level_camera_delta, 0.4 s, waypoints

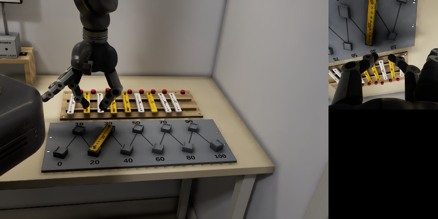R -146 447 776, -2 100 1, -100 -2 7, 26, tips 0 -26 176, 30 123 159, 0 23 178, -30 123 159. Camera 520, 5 50 86, 100 -10 0

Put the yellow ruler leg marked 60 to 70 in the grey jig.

R461516591500471500499t500500500i500503497m500499500r500503497
